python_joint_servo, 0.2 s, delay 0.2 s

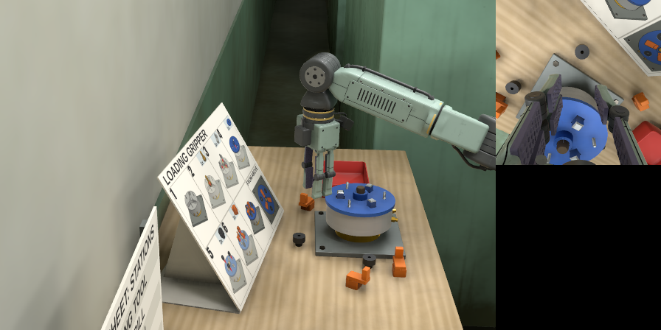R joints -77 111 79 74 -107 -106 -53, 678 346 1003, 0 1 -100, 79 -62 0, 39. Torso joints 587. Base. Camera 291 1678 1656, 34 -85 -40, -93 -38 0
arm.servo_j([-1.347, 1.933, 1.370, 1.290, -1.866, -1.848, -0.923])
arm.gripper.move(0.039)
torso.move(0.587)
base.move(0.000, 0.000, 0.000)

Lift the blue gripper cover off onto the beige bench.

arm.servo_j([-1.531, 1.951, 1.246, 1.612, -1.978, -1.861, -1.050])
